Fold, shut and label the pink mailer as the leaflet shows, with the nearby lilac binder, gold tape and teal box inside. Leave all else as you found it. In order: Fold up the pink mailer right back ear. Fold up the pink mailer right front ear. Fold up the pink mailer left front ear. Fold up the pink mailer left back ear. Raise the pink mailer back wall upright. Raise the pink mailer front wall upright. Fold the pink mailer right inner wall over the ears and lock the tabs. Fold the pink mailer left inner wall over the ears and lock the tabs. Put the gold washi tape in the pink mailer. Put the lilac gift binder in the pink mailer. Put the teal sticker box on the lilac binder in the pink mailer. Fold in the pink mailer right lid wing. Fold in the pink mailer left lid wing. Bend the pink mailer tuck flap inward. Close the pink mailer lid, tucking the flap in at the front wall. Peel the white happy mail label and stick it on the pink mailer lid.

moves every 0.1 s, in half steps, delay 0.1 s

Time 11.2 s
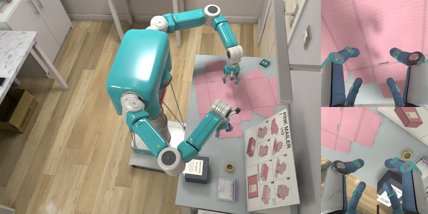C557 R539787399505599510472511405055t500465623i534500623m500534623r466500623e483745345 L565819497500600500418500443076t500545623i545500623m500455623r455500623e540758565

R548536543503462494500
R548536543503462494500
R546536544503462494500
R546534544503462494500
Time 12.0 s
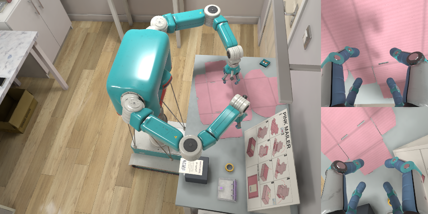C557 R559803417504599516526515405055t500465623i534500623m500534623r466500623e499755362 L565819497500600500418500443076t500545623i545500623m500455623r455500623e540758565

R549534544503462494500
R549536544503462494500
R548536543501462496500
R549536544501462496500
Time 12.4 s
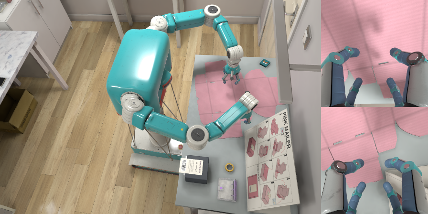C557 R571812427501598519555516418055t500465623i534500623m500534623r466500623e509760379 L565819497500600500418500443076t500545623i545500623m500455623r455500623e540758565

R548534543501462493500
R539528537501468493500
R528520526501476496500
R516508513
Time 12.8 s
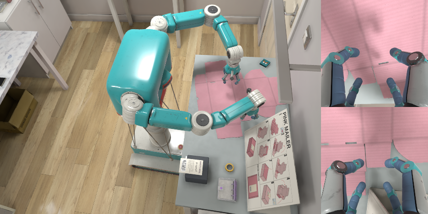C557 R580819435499598521573515433055t500465623i534500623m500534623r466500623e513762397 L565819497500600500418500443076t500545623i545500623m500455623r455500623e540758565

hold
R500498500
R499498499
R497498500500498500500
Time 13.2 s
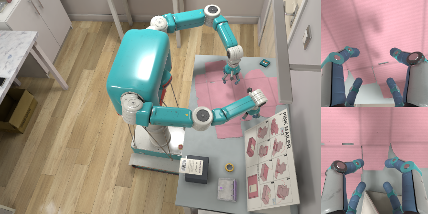C557 R581819435499598521574515434055t500465623i534500623m500534623r466500623e513762399 L565819497500600500418500443076t500545623i545500623m500455623r455500623e540758565

hold
L497496500
L496494501
hold
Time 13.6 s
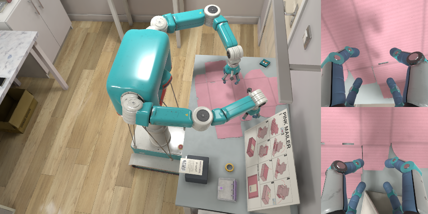C557 R581819435498598521575515435055t500465623i534500623m500534623r466500623e513762399 L565819497500600500418500443076t500545623i545500623m500455623r455500623e540758565

hold
hold
R497510497t500509500i492500500m500492500r508500500
R497524494t500505499i494500499m500494499r506500499
R497530494500502500500t500517494i477500492m500477492r523500492
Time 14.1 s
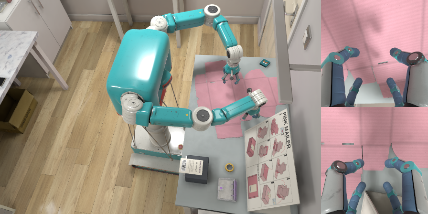C557 R581820435498598521575515435053t500467624i533500623m500533623r467500623e513762399 L565819497500600500418500443076t500545623i545500623m500455623r455500623e540758565

R497530494t500505500i495500500m500495500r505500500
R496528496i498500502m500498502r502500502
R496530496t500505499i493500498m500493498r507500498
R496528496t500519490i473500485m500473485r527500485
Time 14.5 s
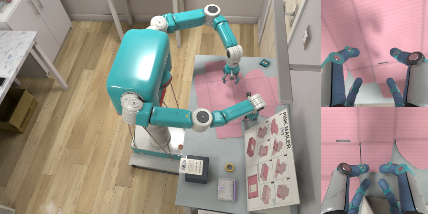C557 R580827434499598521574515434031t500477622i522500622m500522622r478500622e513766400 L565819497500600500418500443076t500545623i545500623m500455623r455500623e540758565

R496528496t500499501i503500501m500503501r497500501
R497526497t500492504
R499522499
R499512501
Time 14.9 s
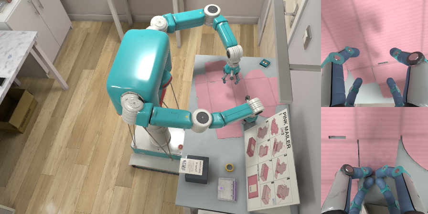C557 R580834433498598521574515434021t500481621i516500620m500516620r484500620e512769401 L565819497500600500418500443076t500545623i545500623m500455623r455500623e540758565

Rm500507503r493500503
Rm500508503r492500503
Rm500509504r491500504
Rm500511504r490500504 L500498500500502500500
R494506500m500512505r489500505 L500500500
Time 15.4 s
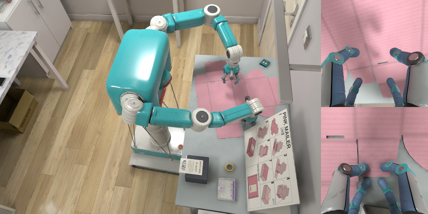C557 R580835433499598521574515434028t500476623i524500623m500518621r482500620e512770402 L564819497500600500418500443076t500545623i545500623m500455623r455500623e540758565

R492502500m500513505r487500505 L499504501500504500500
R487500499m500513505r487500505 L494506503500506500500
R486500497m500513504r487500504 L493508504500506500500
R480502497500504500500 L493508504500508500500
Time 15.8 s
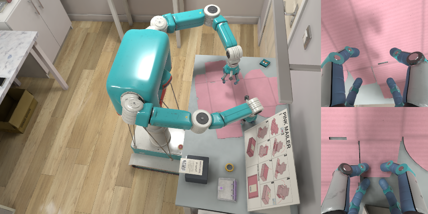C557 R579834433499598521574515435033t500476623i524500623m500522623r478500623e512770399 L564820498500600500416500446076t500545623i545500623m500455623r455500623e540758565

R473504498500508500500m500509502 L493508504500508500500
R469506497501510501500m500506501 L494508503500508500500
R466506497500510503500m500503501r494500501 L494508503500508500500
R465506498500510503500m500501500r496500501 L493508504500506500500
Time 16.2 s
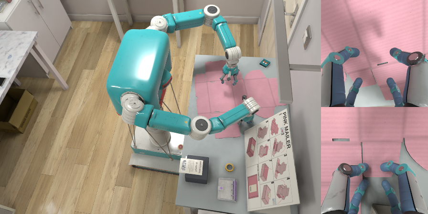C557 R575833433501598521571514431041t500476623i524500623m500531625r472500625e510770389 L563822499500600500412499452076t500545623i545500623m500455623r455500623e539760566

R465506498500510503500m500499500 L491508506501506499500
R466506500501510504500m500497500r498500500 L493508504501508499500
R467506501503510503500m500496500r498500500 L493508504500508500500
R469506500501510501500m500496500r499500500 L494506503500506500500
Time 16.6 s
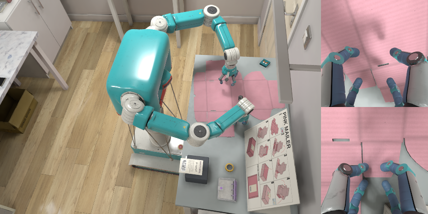C557 R569833433502598520567514427040t500476623i524500623m500530624r472500624e508771383 L562825499500600500410500456076t500545623i545500623m500455623r455500623e539760567

R469504500501508501500m500496499r499500500 L496504501500504500500
R477504500r499500500
Rm500498500r499500501 L497498500
R494502500m500498500r499500501
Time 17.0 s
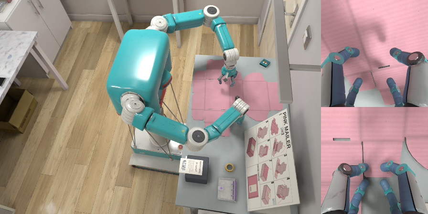C557 R565834433503598521563514423035t500476623i524500623m500525623r475500623e506772378 L561826500500600500409500459076t500545623i545500623m500455623r455500623e539761567

hold
L500500500
R501500499 L499518499
R508500497 L497536497
R511502494m500501500 L497540497
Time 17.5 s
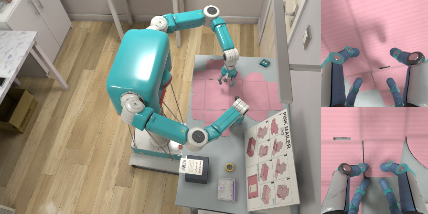C557 R564834433503598521563515423033t500476623i524500623m500523623r476500623e506772378 L561828500500600500409500459076t500545623i545500623m500455623r455500623e539762567

R507504496r499500501 L497534500
R503508497 L499528499499498499500
R503510500m500502500 L499524499
R501508510 L499522501
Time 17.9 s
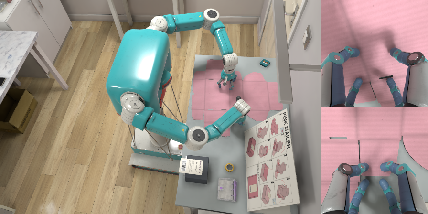C557 R566834433502598521562515423033t500476623i524500623m500522623r476500623e506772380 L561835499501600500409501458076t500545623i544500623m500455623r454500622e538766566

R503504520 Lr501500501
R503504517500498500500m500502501 Li501500501
R501504510r498500502 Lr502500502
Li502500501m500499501
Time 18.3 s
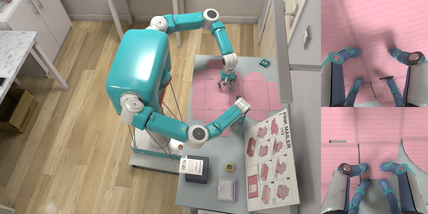C557 R566834434502598520563514423034t500476623i524500623m500524623r476500623e507772382 L561835499501600500409501458077t500545623i544500623m500455622r454500622e538766566

hold
R500504508506500500500
R501500507518500499500 Lt500499500m500500501
R500496506533500496500 L497522503i503500501r503500502
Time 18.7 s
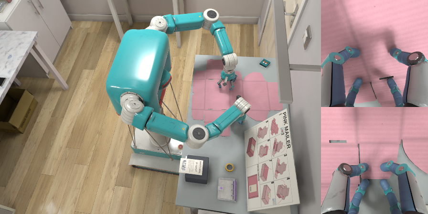C557 R566834434503598521563515423035t500476623i524500623m500524623r476500623e507772382 L561835499501600501409501458077t500545623i544500623m500455623r454500622e538766566

R499492504540500497500
R499486504540498497500
R500478506535500496500m500498499r502500500 Lt500499501i504500501r504500502
R503468508530500496500m500496499
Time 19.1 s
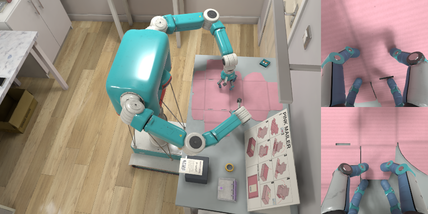C557 R566832434504590543563531429038t500476623i524500623m500528624r473500625e502777374 L561835499501600501409501458077t500545623i544500623m500455623r454500623e538766566

R501464516521500499500m500495498r505500498
R503462523513500499500m500494498r506500498 Li505500501
R501464527m500494498r507500497 Lr505500502
R501470527m500493498r508500497
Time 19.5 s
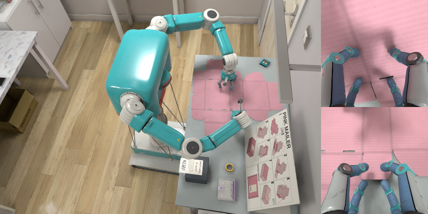C557 R567826435506583556564540434037t500476623i524500623m500527624r471500625e500778371 L561835499501600501409501458076t500545624i544500623m500455623r454500623e538766566

R500484506499500501500m500499500r509500498
R500502483494500500500m500501501r508500498 Lt500500499i506500501
R500534469492500500500m500502501r502500500 Lr505500501
R499556470492500500500r498500501
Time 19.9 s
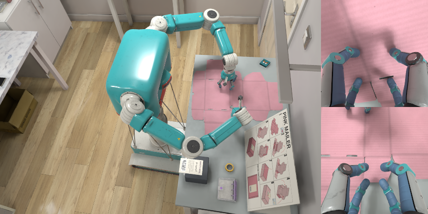C557 R566823435506584555564539434032t500476623i524500623m500522623r479500622e500776370 L561835499500600501409501458076t500545624i544500623m500455623r454500623e538766565

R499544482r497500501 Lr506500501
Li507500501
hold
hold
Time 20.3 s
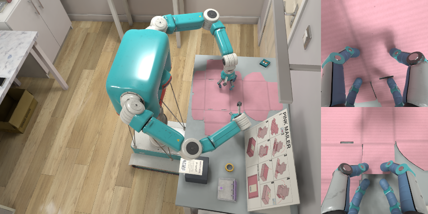C557 R566831431506586551564536432033t500476623i524500623m500523623r477500623e499779370 L561835499501600501409501458076t500545623i544500623m500455624r454500623e538766566

Rr499500500 Lm500501500
Lr506500501
R504498501
Li508500501r507500501
Li508500500
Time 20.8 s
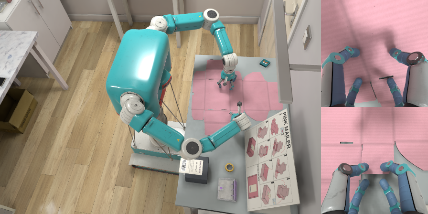C557 R566831431506586551564536432033t500476623i524500623m500523623r476500623e499778370 L561835499501600501409501458076t500545623i544500623m500455623r454500623e538766566

hold
hold
R503508503499500501500
R503518508496500501500 Lm500501500r507500501
R504514516
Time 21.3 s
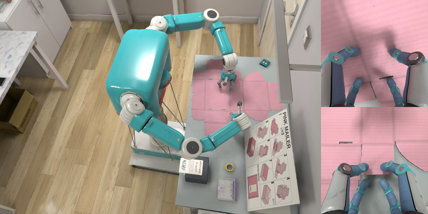C557 R566833432506586550564536432033t500476623i524500623m500523623r476500623e500779371 L561835499501600501409501458076t500545623i545500623m500455623r455500623e538766566

R504500521
R503486520503500500500
R501474518506500500500
R503464523506500500500 Li506500501
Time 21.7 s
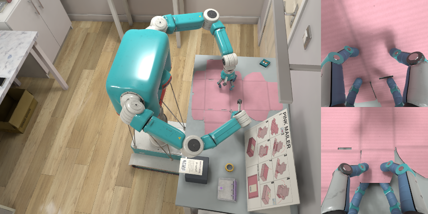C557 R567831436506586551564536432034t500476623i524500623m500524623r476500623e501779373 L561835499501600501409501458076t500545623i546500623m500455623r455500623e538766566

R504460527
R504460538
R505462548
R507470555
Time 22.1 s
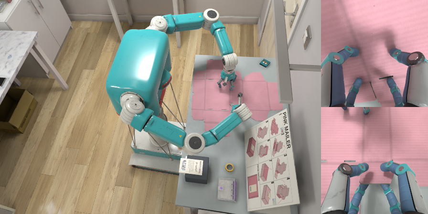C557 R567823442506585553564537433034t500476623i524500623m500524623r476500623e503776375 L561835499501600501409501458076t500545623i546500623m500455623r455500623e538766566

R507480558r501500500
R507494561
R507506561
R507518558 Li505500501
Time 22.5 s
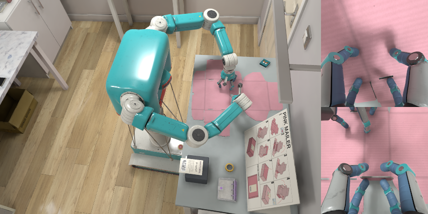C557 R569820457506585553564537433035t500476623i524500623m500525623r476500623e508773385 L561835499501600501409501458076t500545623i546500623m500455623r455500623e538766566

R505530548
R506534537 Lr507500501
R506534525m500499499
R504528516m500499499
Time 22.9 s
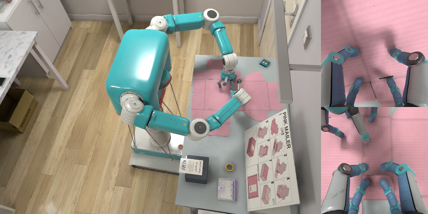C557 R570826464506585553564537433034t500476623i524500623m500524623r477500623e509775392 L561835499501600501409501458076t500545623i546500623m500455623r455500623e538766566

R501522510
R501512504 Lr508500501
Rm500501501r499500500
hold
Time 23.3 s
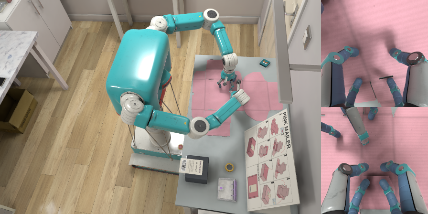C557 R570830466506585552564537433033t500476623i524500623m500523622r477500623e509777396 L561835499501600501409501458076t500545623i546500623m500455623r455500623e538766566

Li504500501
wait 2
R501486493493500501500
R499472484483500503500
R499460470482500501500
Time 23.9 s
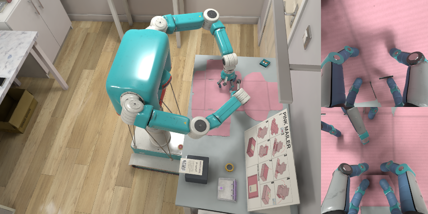C557 R570828465505587549564535431034t500476623i524500623m500523623r476500623e509776395 L561835499501600501409501458076t500545623i546500623m500455623r455500623e538766566

R496458456487500501500 Lm500501499
R496462442493500501500
R495464438 L499520501
R488460445499498501500 L497502500i503500501m500499500
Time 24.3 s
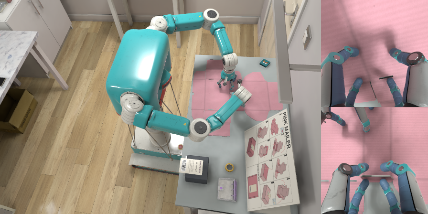C557 R568819453505591542563529429034t500476623i524500623m500524623r476500623e509769386 L561835499500600501409501458075t500545623i546500623m500456622r455500623e538766566

R475456455496498501500 L493486501499498501500m500499501
R442472467487500501500 L473478501497488500500
R405498476479500501500 L452478505499476499500i498500500r498500500
R390516480477500503500e478500452 L436488507500468500500i497500499r494500499
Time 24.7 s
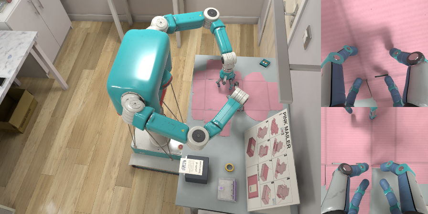C557 R560814446504593536563525427034t500476623i524500623m500524623r476500623e507765377 L557832500500600500412500452076t500545623i548500624m500455623r462500624e538765567

R394524481479500504500 L436496507500466500500
R395532483484500504500 L435498505500468500500
R397534484490500501500 L435498508500468500500r498500500
R397542484 L439502507500470500500
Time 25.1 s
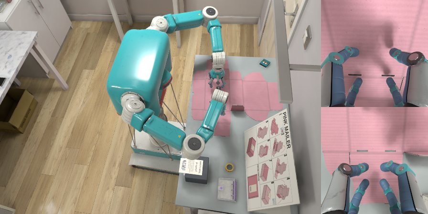C557 R537820441503597522563516424034t500476623i524500623m500524623r476500623e502765367 L543831501500600500426500433076t500545623i545500623m500455623r456500623e536766571

R402546487499498501500 L449506505500474500500r499500500
R415548488 L463512503501482501500
R432544491 L477518503500488503500
R460536497 L489522500
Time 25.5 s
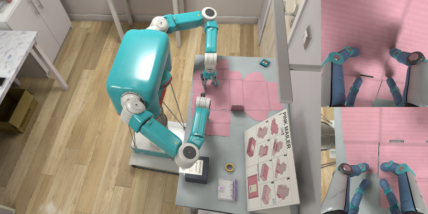C557 R518830439503598521563515424034t500476623i524500623m500524623r476500623e495771360 L534834502500600500439500421076t500545623i545500623m500455623r455500623e535768573

R484526501 L497522500
R497512511 L497522500500500500500
R501502518
R503500517
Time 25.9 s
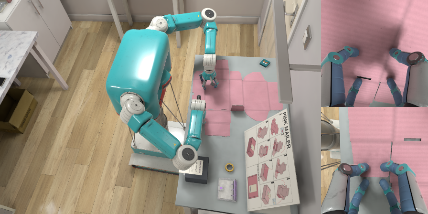C557 R514834440503598520563514424034t500476623i524500623m500523623r476500622e494775360 L533835502501600501440501420076t500545623i545500623m500455623r455500622e535770573

Rr500500501
Lr501500502
Lt500501501i500500501m500501501
R504500507506500500500
R507496507518500499500 Li499500501
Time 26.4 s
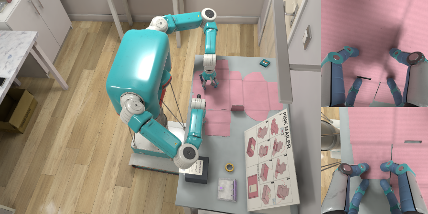C557 R514834440502598520563514424035t500476623i524500623m500524623r476500623e494775360 L533835502501600501440501420076t500545623i545500623m500455623r455500622e535770573

R510492507534498497500 Lm500501501r501500502
R508488506541498496500 Li499500501
R507482504541500496500m500497500
R506474506537500494500m500495500r505500499 Lm500501501
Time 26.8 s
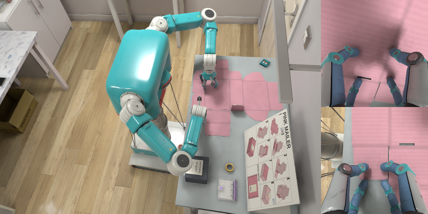C557 R515833440504591540563529428038t500476623i524500623m500528624r472500624e487777353 L533835502500600501440501420076t500545623i545500623m500455623r455500623e535770573

R503468508530500496500m500493499r507500498 Lr501500502
R501464516520498497500m500493498r510500497 Li499500501
R501462521513498499500m500492498r511500497
R503464525m500491497r512500497
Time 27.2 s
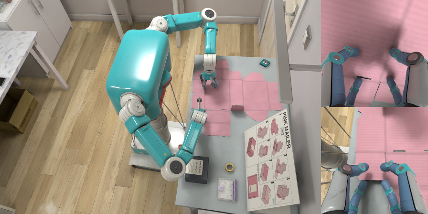C557 R515827441506583555564539434039t500476623i524500623m500528625r470500625e479777347 L533835502500600501440501420076t500545623i545500623m500455623r455500623e535770573

R504470524m500490497r512500497 Lt500502500
R500484506499500501500m500490497r502500499
R497502483496500501500m500490498r497500501
R499532470493500501500m500497499 Lt500499500
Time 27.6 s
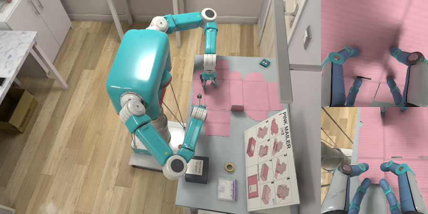C557 R516822442506583555564539434031t500476623i524500623m500521622r480500622e481775348 L533835502500600501440501420078t500546623i545500623m500455623r455500623e535770573

R499556470492500500500m500503501r497500501
R500552486493500501500m500505501 Lm500502501
R501530501494500500500
R503512514m500503501 Lm500502500
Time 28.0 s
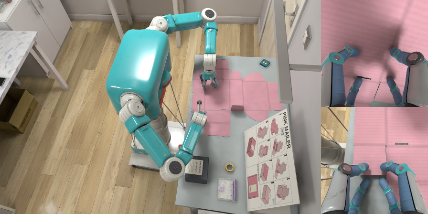C557 R515832437505586551564536432032t500476623i524500623m500522623r477500623e478778347 L533835502501600501440501420077t500545623i545500623m500455623r455500623e535770573

R503498520
R503484520503500500500
R503472520506500500500
R503464523506500500500
